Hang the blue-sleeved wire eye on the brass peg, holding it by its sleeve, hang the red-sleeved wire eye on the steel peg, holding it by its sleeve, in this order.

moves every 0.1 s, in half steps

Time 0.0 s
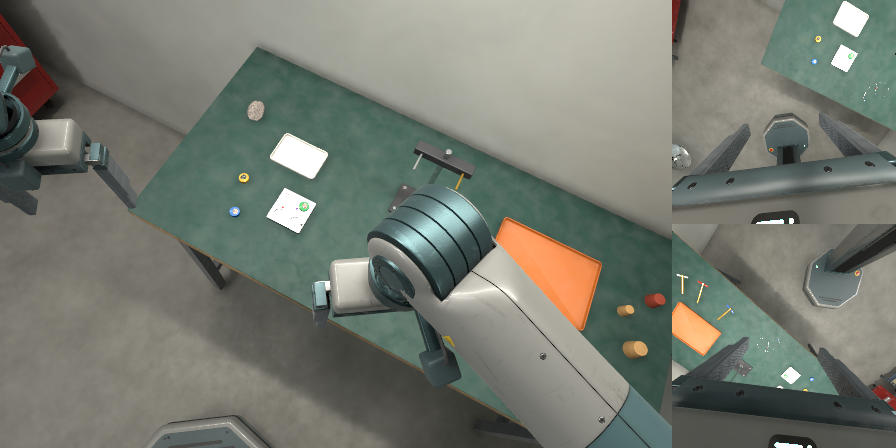C568 R519642277500600500401500489128e570591210 L414653317500600500599500511128e340599277

R497498497500500500460 L497498497
R502512493500512500460
R508532490500530500460
R516556485500550500460
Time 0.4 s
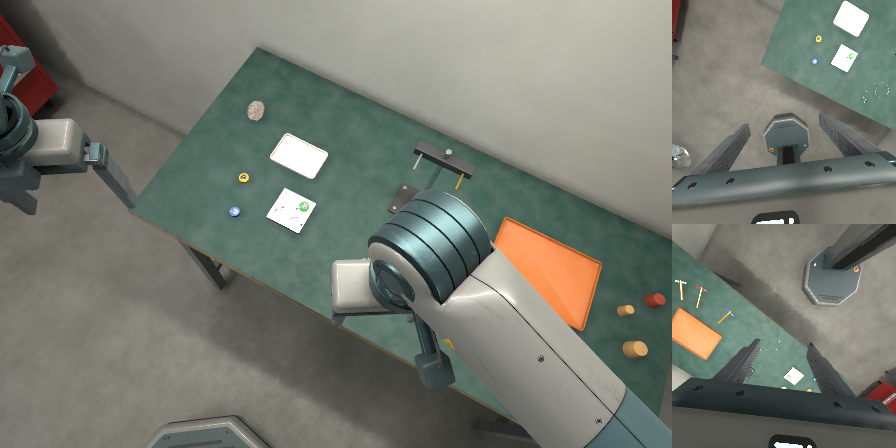C568 R520644276500600500400500495086e571592210 L414653317500600500599500511128e340599277

R524574481500564500460
R529588479499578499460
R534600475499588499500
R535602473499592499500
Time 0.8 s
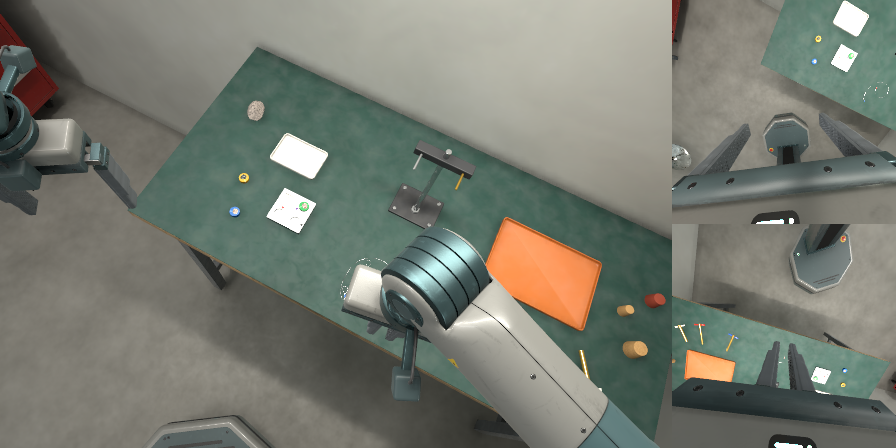C568 R525659273500600499408500538016e576603208 L414652317500600500599500511128e340599277

R537602475497590500500
R535598479496588498500
R535602482496590498500e511702517 Le504504502
R536608483494596497500e497698514
